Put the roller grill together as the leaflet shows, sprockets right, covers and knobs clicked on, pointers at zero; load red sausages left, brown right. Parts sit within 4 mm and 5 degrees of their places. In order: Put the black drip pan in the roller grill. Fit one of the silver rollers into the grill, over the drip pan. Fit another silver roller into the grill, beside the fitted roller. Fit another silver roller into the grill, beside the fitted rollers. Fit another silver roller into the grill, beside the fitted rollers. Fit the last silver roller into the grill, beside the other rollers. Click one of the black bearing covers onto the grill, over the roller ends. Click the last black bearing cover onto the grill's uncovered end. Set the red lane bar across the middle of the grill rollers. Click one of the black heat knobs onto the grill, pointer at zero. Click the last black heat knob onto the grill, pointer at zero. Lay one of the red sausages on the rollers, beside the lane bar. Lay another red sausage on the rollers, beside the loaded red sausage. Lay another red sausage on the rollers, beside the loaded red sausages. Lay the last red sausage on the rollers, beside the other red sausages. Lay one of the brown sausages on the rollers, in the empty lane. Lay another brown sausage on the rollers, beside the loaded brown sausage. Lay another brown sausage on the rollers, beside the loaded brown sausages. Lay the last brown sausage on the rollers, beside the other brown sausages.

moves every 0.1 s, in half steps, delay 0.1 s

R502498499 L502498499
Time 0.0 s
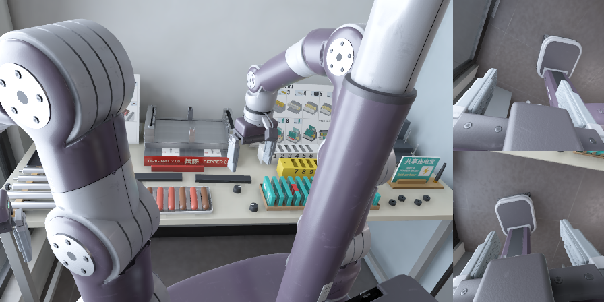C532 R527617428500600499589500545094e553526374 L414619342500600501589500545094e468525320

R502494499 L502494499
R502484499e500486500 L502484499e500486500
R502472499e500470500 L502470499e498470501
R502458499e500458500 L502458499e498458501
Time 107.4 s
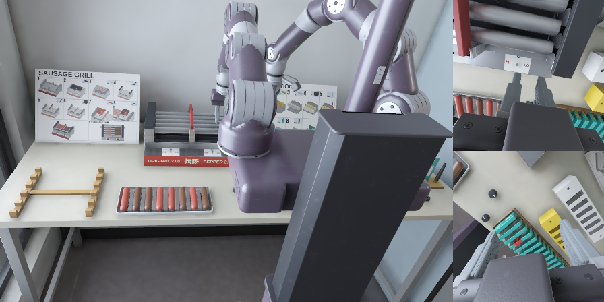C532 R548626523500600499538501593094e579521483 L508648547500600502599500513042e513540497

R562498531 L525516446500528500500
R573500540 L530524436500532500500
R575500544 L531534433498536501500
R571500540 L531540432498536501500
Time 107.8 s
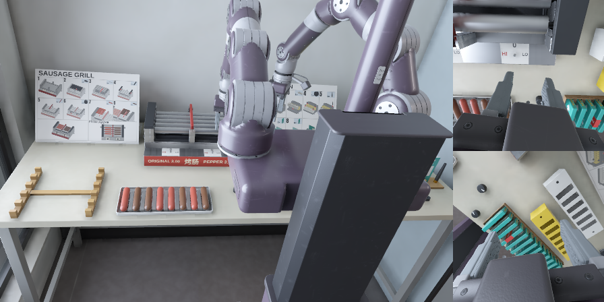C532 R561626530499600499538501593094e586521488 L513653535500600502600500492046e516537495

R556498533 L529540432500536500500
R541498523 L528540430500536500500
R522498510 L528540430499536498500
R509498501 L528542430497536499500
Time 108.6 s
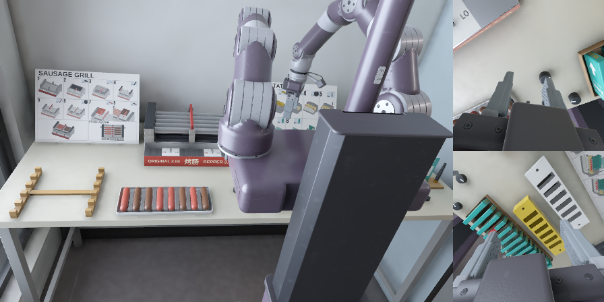C532 R572626537500600499538501592094e591521490 L524671507500600501582501443046e524546496

L521530445500528500500
L514524458500520500500
R499500498 L507512477
hold
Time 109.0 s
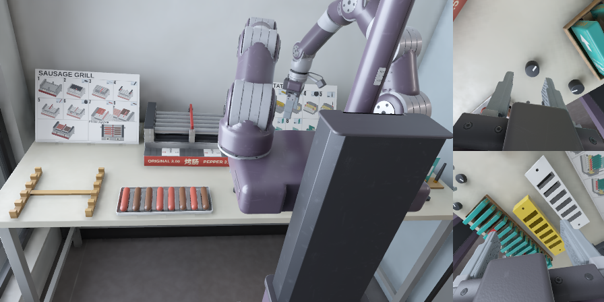C532 R572626537500600499538501592094e591521490 L528677497500600501570501429046e528551496

hold
L502498499500500500500
hold
hold
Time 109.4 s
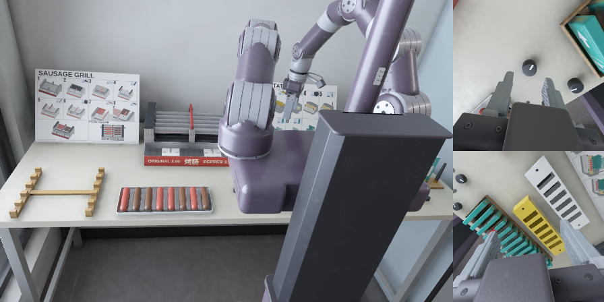C532 R572626537500600499538501592094e591521490 L528677497500600501570501428046e528551496

L501524496
L501550496
L501556496
L501548497500500500500
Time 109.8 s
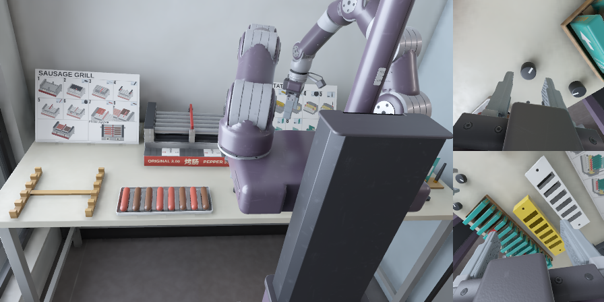C532 R572626537500600499538501592094e591521490 L529684497500600501570501428046e529559498

L501538497
L499528498
L499516498
hold
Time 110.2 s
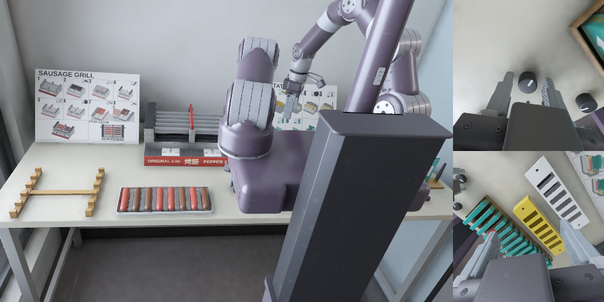C532 R572626537500600499538501592094e591521490 L528692497500600501570501428046e529565499

hold
L500496500500500500460
L500498500500500500460
L501498497500500500471
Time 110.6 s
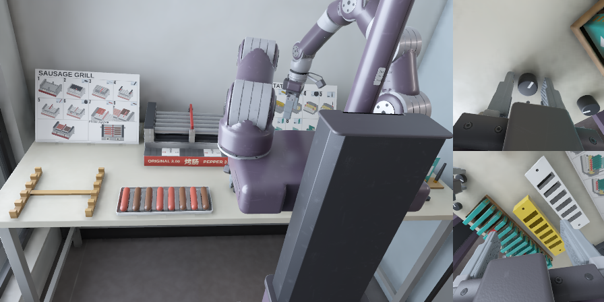C532 R572626537500600499538501592094e591521490 L528692497500600501570501428028e529565499

L501498497
hold
hold
L498474501
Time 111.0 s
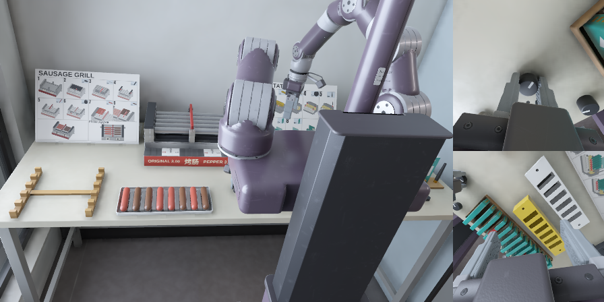C532 R572626537500600499538501592094e591521490 L529692497500600501570500428028e529565499

L497450503500496500500
L490442514500484500500
L479450527500472500500
L475456539500466500500
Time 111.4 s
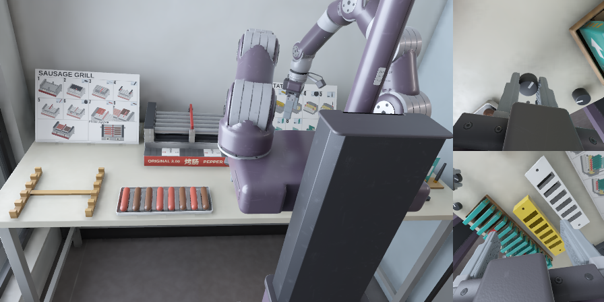C532 R572626537500600499538501592094e591521490 L526682500500600501577501436028e526555498

L471460543498464501500
L473462540498462501500
L473462540500462500500
L473462540502462499500
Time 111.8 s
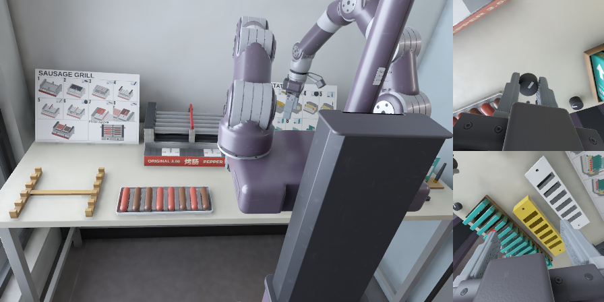C532 R572627537500600499538501592094e591521490 L521674509500600501591500459028e520548497

L473460542500462500500
L473462542500462500500
L473462540500462500500
L473462542500462500500
